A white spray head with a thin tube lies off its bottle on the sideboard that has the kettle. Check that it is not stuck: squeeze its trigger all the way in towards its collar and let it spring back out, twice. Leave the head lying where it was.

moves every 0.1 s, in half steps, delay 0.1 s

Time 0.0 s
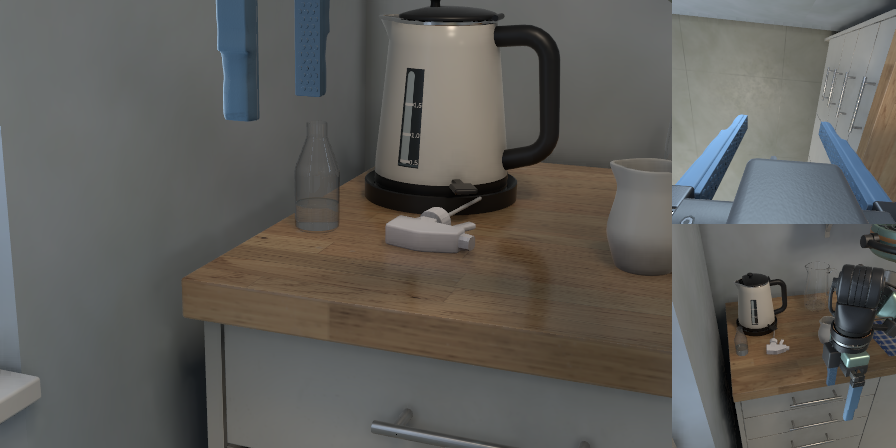C516 R491526399500600500538500592080e548497433

hold
R503504510500504500500
R507512524500512500500
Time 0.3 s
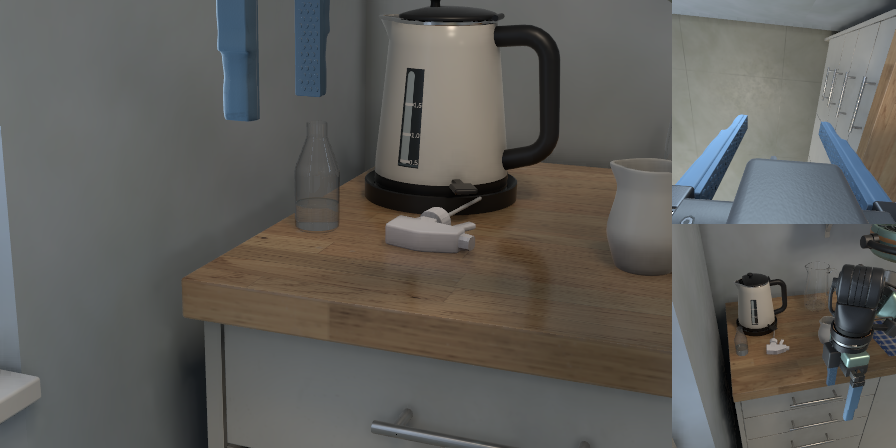C516 R491526400500600500540500592080e549497434

R514522544500522500500
R521528564500530500500
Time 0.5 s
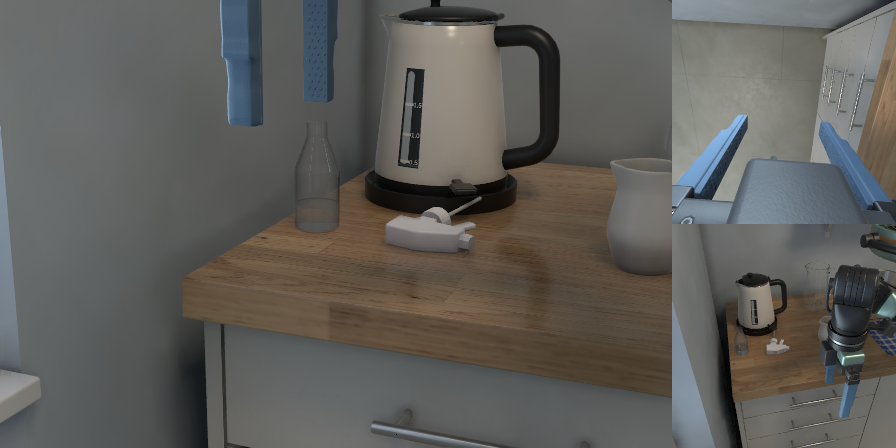C516 R492528405500600500547500588080e552498437

R523530574500534500500
R524528576500536500500e550514533
